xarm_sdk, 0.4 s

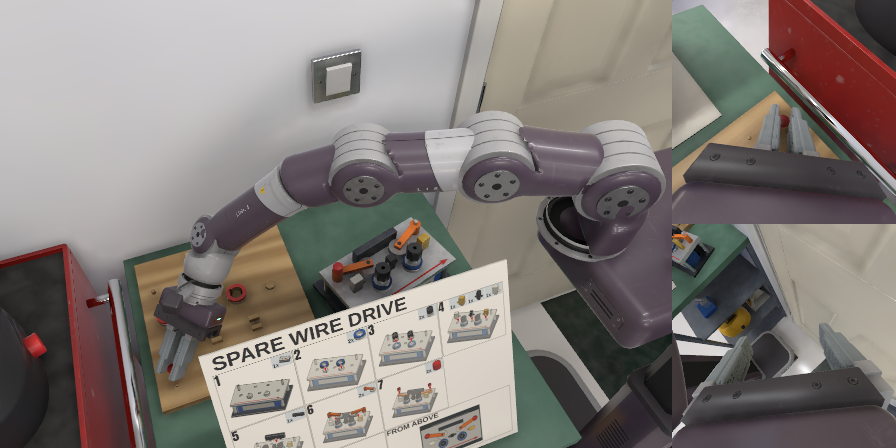R 271 -233 188, 32 59 -74, 82 -56 -9, 94. L 164 810 48, -47 55 -69, 76 65 -1, 16. Base. Camera -293 706 884, 59 -23 -77, -36 -93 0
right.set_servo_cartesian([271.0, -233.1, 188.5, -173.1, -41.6, 51.1])
right.set_gripper_position(850)
left.set_servo_cartesian([163.8, 809.6, 48.4, -179.4, -46.7, 129.8])
left.set_gripper_position(144)
base.move(0.0, 0.0, 0.0)

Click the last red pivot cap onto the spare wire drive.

right.set_servo_cartesian([270.8, -233.6, 188.4, -173.1, -41.6, 51.1])
left.set_servo_cartesian([184.6, 767.6, 119.1, -179.4, -46.8, 128.3])
left.set_gripper_position(0)
base.move(-0.1, 0.0, 0.0)
